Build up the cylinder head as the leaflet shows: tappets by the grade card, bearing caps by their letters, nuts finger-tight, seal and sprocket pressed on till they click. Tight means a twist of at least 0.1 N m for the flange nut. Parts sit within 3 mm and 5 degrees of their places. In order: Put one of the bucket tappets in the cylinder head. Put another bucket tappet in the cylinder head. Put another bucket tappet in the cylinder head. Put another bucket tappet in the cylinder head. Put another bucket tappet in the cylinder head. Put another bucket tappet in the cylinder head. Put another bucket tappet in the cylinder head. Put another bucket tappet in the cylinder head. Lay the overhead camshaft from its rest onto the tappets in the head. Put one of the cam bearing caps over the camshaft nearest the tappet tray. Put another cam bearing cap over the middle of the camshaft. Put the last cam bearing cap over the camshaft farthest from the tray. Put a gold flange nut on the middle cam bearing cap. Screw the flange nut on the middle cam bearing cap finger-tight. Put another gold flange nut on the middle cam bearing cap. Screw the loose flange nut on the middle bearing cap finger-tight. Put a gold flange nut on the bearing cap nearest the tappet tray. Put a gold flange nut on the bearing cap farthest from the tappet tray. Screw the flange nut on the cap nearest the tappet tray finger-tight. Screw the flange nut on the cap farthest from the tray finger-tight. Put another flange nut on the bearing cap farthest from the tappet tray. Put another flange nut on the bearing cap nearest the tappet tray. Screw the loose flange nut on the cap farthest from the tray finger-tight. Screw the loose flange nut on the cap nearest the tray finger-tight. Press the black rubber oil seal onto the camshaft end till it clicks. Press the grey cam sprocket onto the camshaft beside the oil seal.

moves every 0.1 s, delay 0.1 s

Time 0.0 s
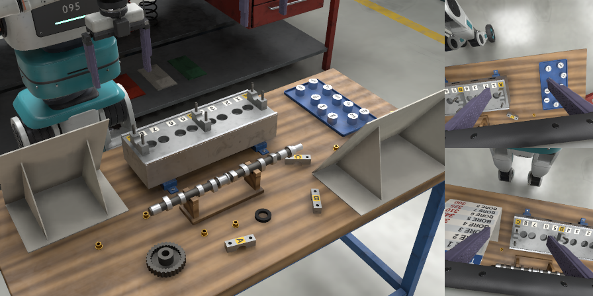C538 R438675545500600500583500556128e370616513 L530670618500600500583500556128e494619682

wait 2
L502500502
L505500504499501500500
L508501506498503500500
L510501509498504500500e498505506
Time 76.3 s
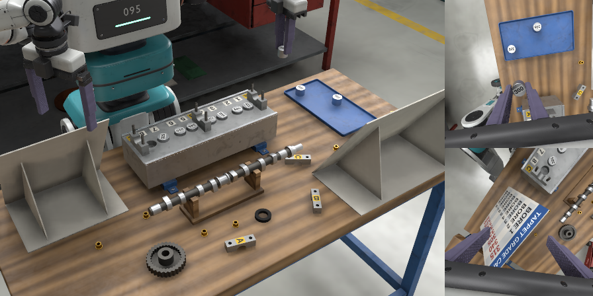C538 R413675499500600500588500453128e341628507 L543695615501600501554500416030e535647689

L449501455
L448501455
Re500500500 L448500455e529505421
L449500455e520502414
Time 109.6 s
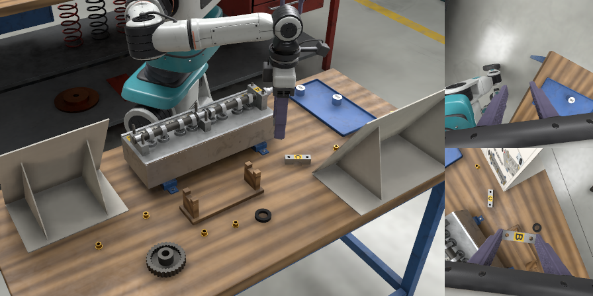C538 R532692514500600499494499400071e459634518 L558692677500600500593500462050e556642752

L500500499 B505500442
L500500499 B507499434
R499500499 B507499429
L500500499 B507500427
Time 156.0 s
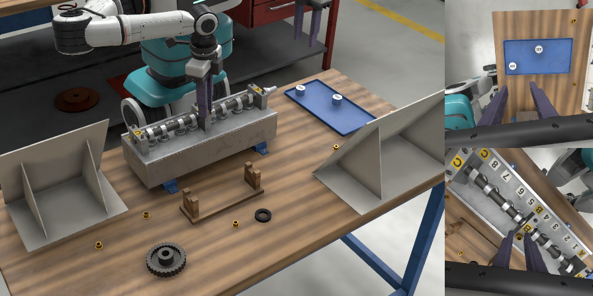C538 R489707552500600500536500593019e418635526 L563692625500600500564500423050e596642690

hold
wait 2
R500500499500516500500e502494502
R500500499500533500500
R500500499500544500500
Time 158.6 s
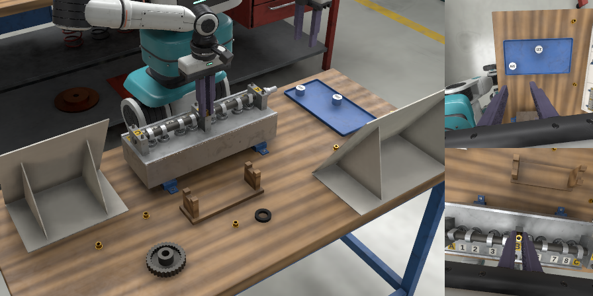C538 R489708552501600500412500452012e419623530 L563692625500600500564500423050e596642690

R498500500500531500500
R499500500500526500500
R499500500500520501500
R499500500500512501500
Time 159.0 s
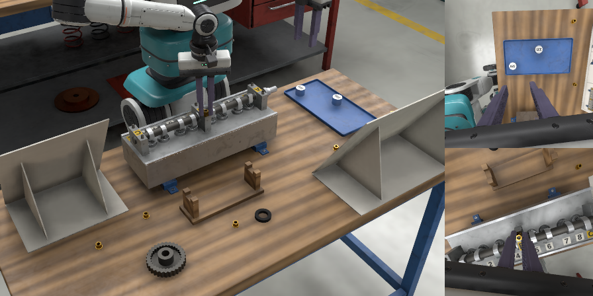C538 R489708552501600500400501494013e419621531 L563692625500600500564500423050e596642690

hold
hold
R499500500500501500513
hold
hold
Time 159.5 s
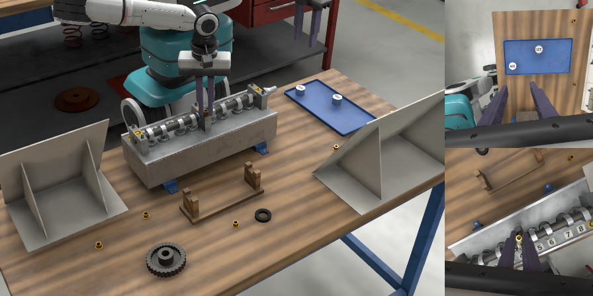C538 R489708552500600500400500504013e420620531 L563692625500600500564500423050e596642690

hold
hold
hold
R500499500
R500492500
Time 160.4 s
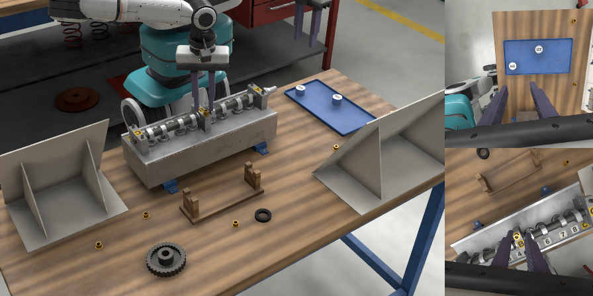C538 R487701549500600500400500502026e415620532 L563692625500600500564500423050e596642690

R477495443500466500500e472518500
R475501440500461501500e475516501
R475503440499459501500e481515501
R473508442499459500500e483516501
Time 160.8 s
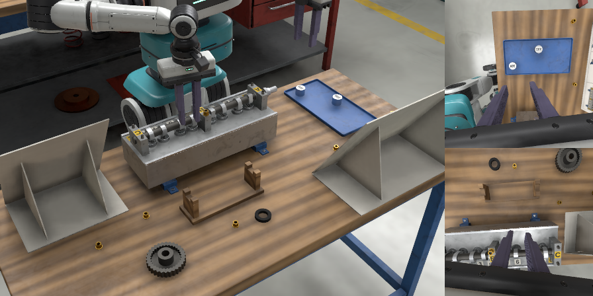C538 R478697526500600501409501458026e403626532 L563692625500600500564500423050e596642690

R470513445499459500500
R466521449499459500500
R464528454498459500500
R462534459498459500500
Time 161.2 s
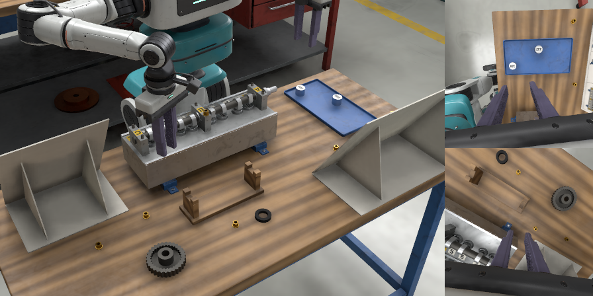C538 R465703502501600501450502413026e396634532 L563692625500600500564500423050e596642690

R462538463499459500500
R461539465499459501500
R461539465498459500500e496511500
R462539466499460500500
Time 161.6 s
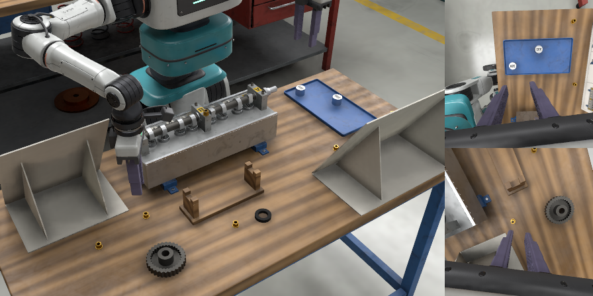C538 R448719486500600501509501400026e391642533 L563692625500600500564500423050e596642690

R463537467499461500500
R468533471498465500500
R475526476498472500500
R483517483499481500500
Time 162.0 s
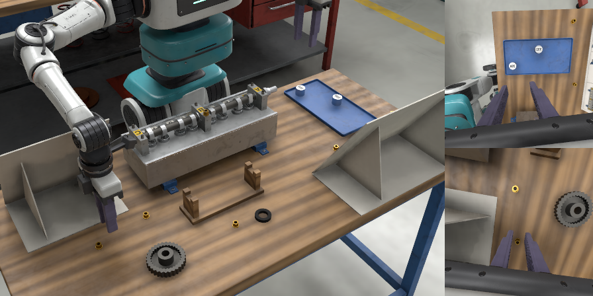C538 R432734472501600501561500421026e392647532 L563692625500600500564500423050e596642690

R490510490499488500500
R496505496
hold
R500500500500500501500
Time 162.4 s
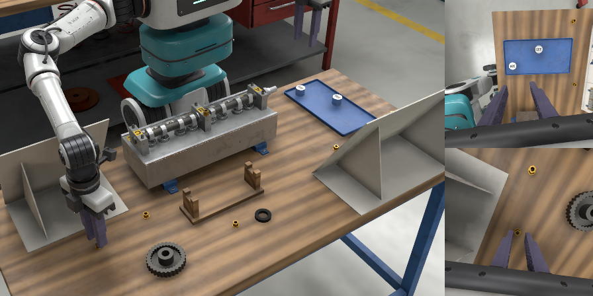C538 R427740467501600500576500435026e394649531 L563692625500600500564500423050e596642690

hold
hold
R500503501500496500500
R500506502500493500500
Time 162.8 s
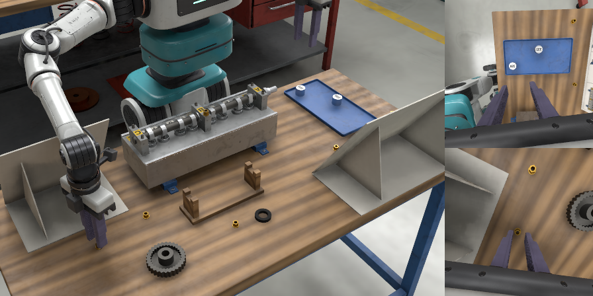C538 R427740467500600500576500435026e395649531 L563692625500600500564500423050e596642690

R500510503500492500500
R500512503500493500500
R500510501500496500500
R500506500500499500474
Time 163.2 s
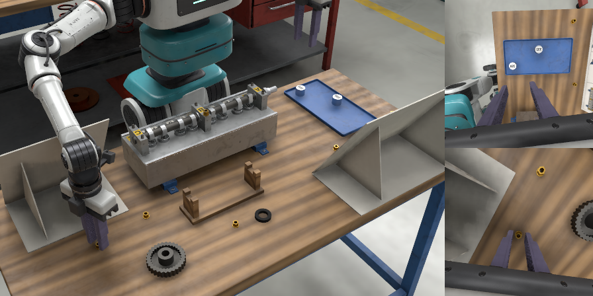C538 R427744468500600500582500443026e395651531 L563692625500600500564500423050e596642690

hold
hold
R501500500
hold
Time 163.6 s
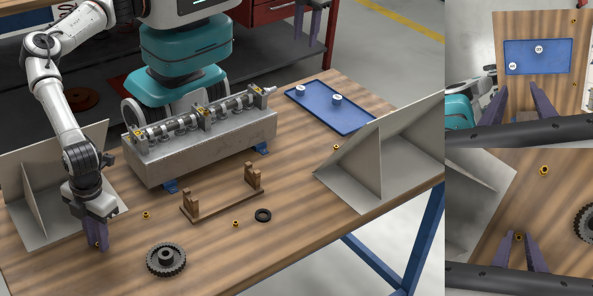C538 R426745468500600500583500444018e395651531 L563692625500600500564500423050e596642690

hold
R500499500
R501492501
R503483502500498499500
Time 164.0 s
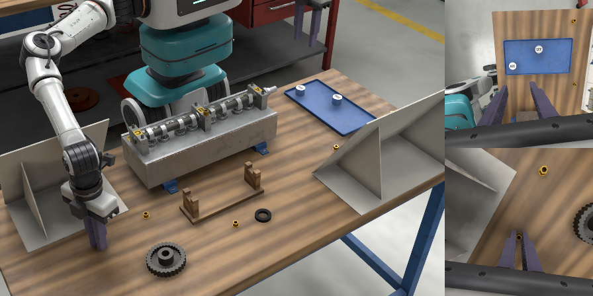C538 R427745468500600500583500444012e395651531 L563692625500600500564500423050e596642690

R513471508500492500500
R524462516500483500500e493486504
R533457521500474500500e496484503
R536456524501468500500e501484501
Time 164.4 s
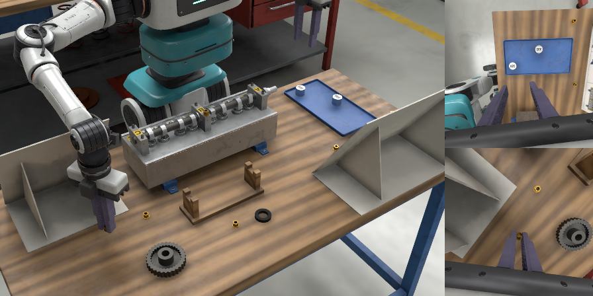C538 R434731473500600499592499460012e392647532 L563692625500600500564500423050e596642690

R537455524501466501500
R537455525501465501500
R538458529501465500500
R536463535501465500500
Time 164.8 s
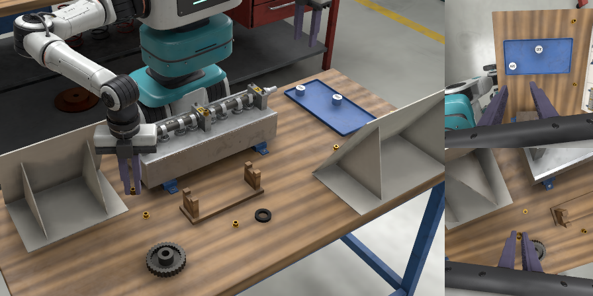C538 R451711483500600499599500511012e393640533 L563692625500600500564500423050e596642690

R533471544500465500500
R529479551500465500500
R524488556501465500500e499492502
R520495560502465500500e501493501
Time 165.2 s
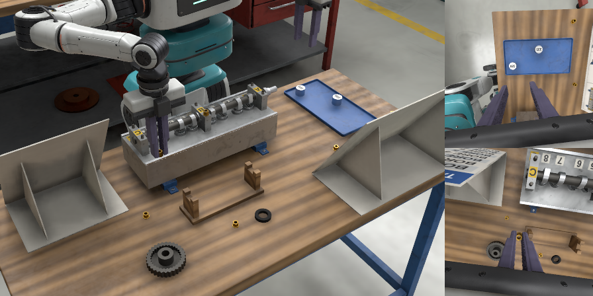C538 R464700503500600498580501560012e395636532 L563692625500600500564500423050e596642690

R518500561502466500500e503494500
R518501562501466500500
R518501562501465500500
R518501562502465500500
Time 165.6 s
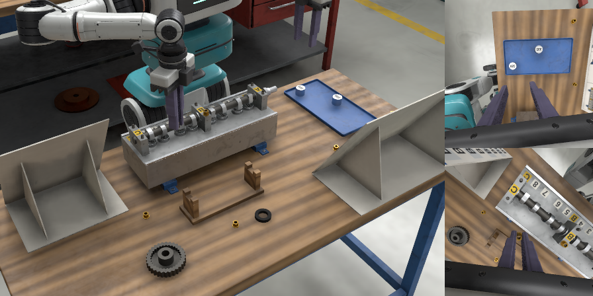C538 R472699530500600498539502592012e396633532 L563692625500600500564500423050e596642690

R518501561502466500500
R517501559501468500500e531487494
R514505550501476500500e531487496
R512509539502485500500e527492496
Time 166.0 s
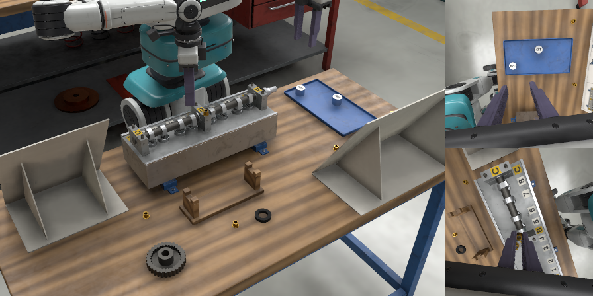C538 R479699555500600498490502599012e408629530 L563692625500600500564500423050e596642690

R507512523e517499497
R503512509501499499500
R501508502501500499500
hold
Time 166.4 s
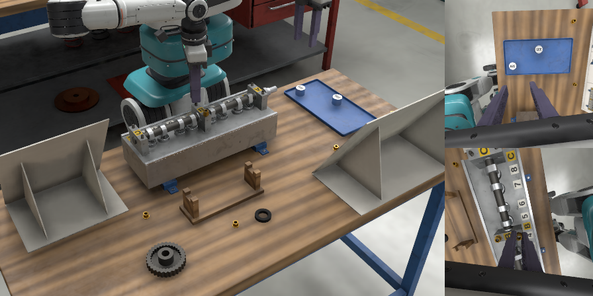C538 R482704563500600500481500598012e416627529 L563692625500600500564500423050e596642690

hold
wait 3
R500501500
R500503499
R500504500
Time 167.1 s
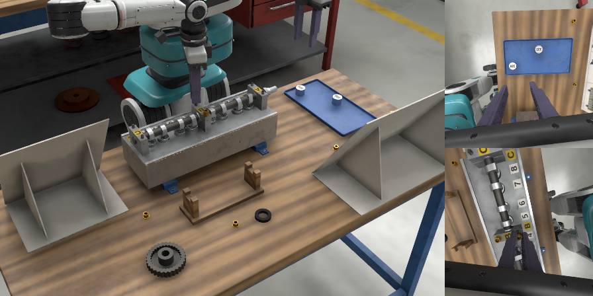C538 R482704563500600500481500598012e416627529 L563692625500600500564500423050e596642690

R500504500
R500504500
R500503500
hold
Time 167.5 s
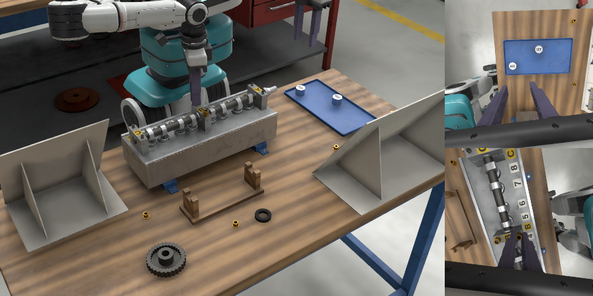C538 R482706563500600500481500598012e416628528 L563692625500600500564500423050e596642690

hold
R500502500500517500500
R500502500500535500500e501495501
R500502500500546500500
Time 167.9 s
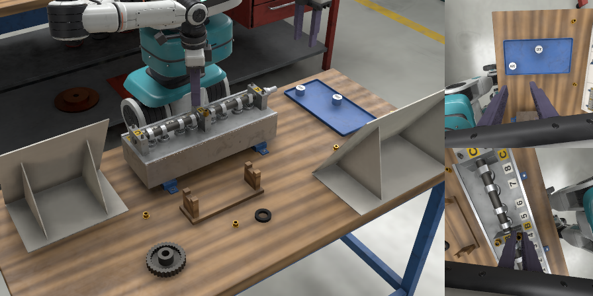C538 R482706563500600500498500600012e416628528 L562692625500600500564500423050e596642690

R500502500500553500500
R500502500500556500500e499493502
R500502500500556500500
R500502500500557500500e500492503
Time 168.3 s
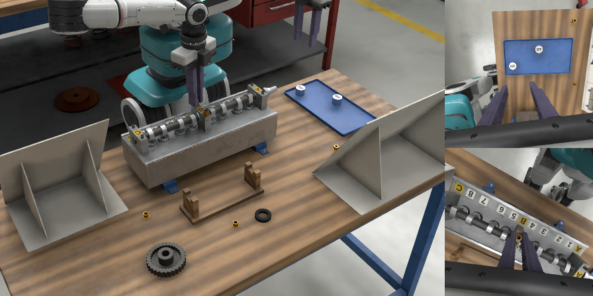C538 R482706563500600500569500572012e416625529 L562692625500600500564500423050e596642690

R500501500501557499500
R500501500500556499500e499492503
R500501500500556500500
R500501500500556500500e500491503
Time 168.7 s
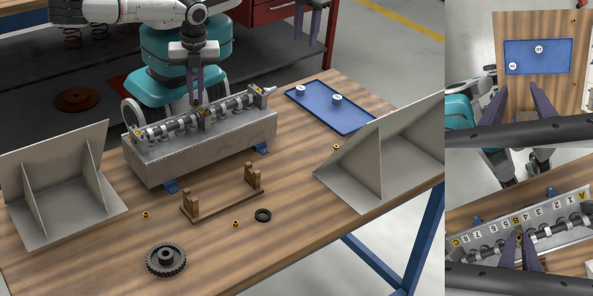C538 R482706563500600500600500496012e416622530 L563692625500600500564500423050e596642690

R500501500500556500500
R500501500500556500500e501490504
R500501500500556499500
R500501500500556499500e499490505
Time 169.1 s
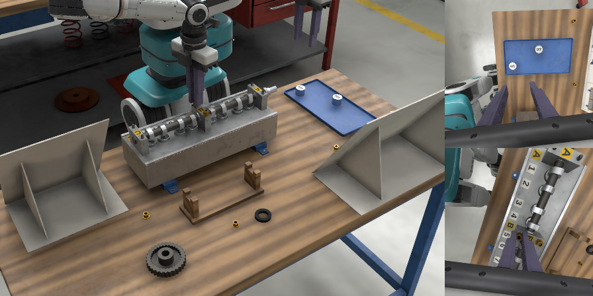C538 R482706563500600500564500423012e417618532 L563692625500600500564500423050e596642690

R500501500500556499500
R500501500500556500500e501490505
R499501500500556500500
R499501500500556500500e501488506
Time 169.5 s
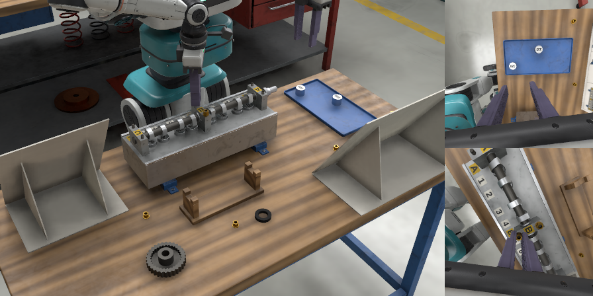C538 R482706563500600500485500401012e417614534 L563692625500600500564500423050e596642690

R499501500500556500500
R499501500500556500500e500497502
R499501500500556500500
R499501500500556500500e500501499
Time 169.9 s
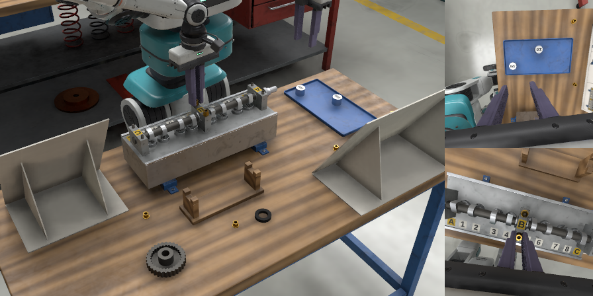C538 R482706563500600500416500446012e418610536 L563692625500600500564500423050e596642690

R499501500500556500500
R499501500500556500500
R499501500500554500500
R499501500500549500500
